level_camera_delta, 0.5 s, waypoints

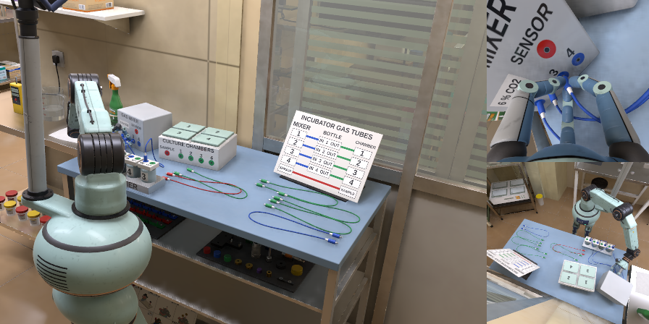R -459 858 2021, 68 46 57, -19 86 -47, 7, tips 0 -12 144, 9 5 145, -10 6 145. Base. Camera 897, 2 42 91, 100 -5 0

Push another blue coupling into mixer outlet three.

R508502508500500500501t500516491i476487482m524486483 B500500500
